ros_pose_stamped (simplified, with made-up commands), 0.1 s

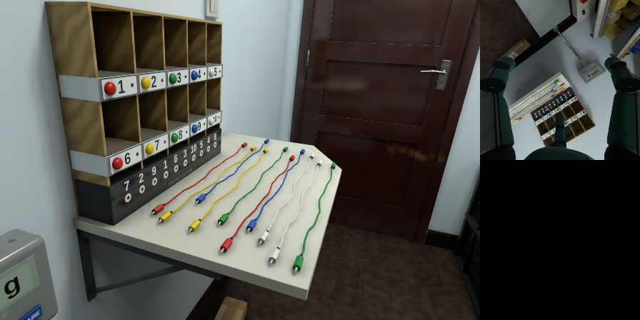R 209 281 136, 66 33 -68, 45 55 71, 148, tips 0 -84 153, 73 42 153, -73 42 153. Base. Camera 373 737 353, 50 -79 -35, -83 -55 4
pose: {position: {x: 0.2086, y: 0.2812, z: 0.1355}, orientation: {x: 0.362, y: 0.841, z: 0.309, w: 0.257}}
gripper: {position: 0.1478}
thumb: {thumb_x: 0.0000, thumb_y: -0.0842, thumb_z: 0.1525}
index: {index_x: 0.0727, index_y: 0.0420, index_z: 0.1526}
middle: {middle_x: -0.0728, middle_y: 0.0420, middle_z: 0.1526}
base: {forward: 0.0000, left: 0.0000, turn_left: 0.000}

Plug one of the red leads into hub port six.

pose: {position: {x: 0.2084, y: 0.2816, z: 0.1350}, orientation: {x: 0.361, y: 0.842, z: 0.308, w: 0.256}}
middle: {middle_x: -0.0727, middle_y: 0.0420, middle_z: 0.1526}
base: {forward: 0.0011, left: 0.0000, turn_left: 0.000}
